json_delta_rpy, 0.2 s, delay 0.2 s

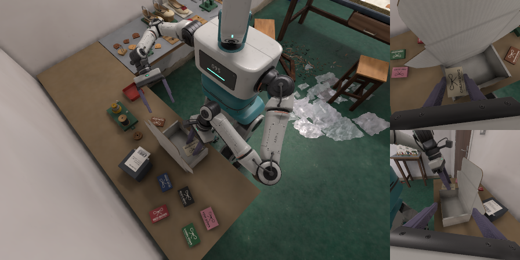R 362 -153 217, 23 81 -54, 95 -32 -8, 109. L 387 90 143, 36 -9 -93, -25 -97 0, 54. Base. Camera 587 391 990, -28 -37 -88, -73 68 -5

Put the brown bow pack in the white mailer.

{"right": {"position": {"x": 7.1, "y": -11.5, "z": -24.6}, "rotation": {"roll": -5.5, "pitch": 2.9, "yaw": -5.6}}, "left": {"position": {"x": 3.1, "y": -23.4, "z": -11.3}, "rotation": {"roll": -0.1, "pitch": -0.1, "yaw": -1.6}, "grip": 0.40}}
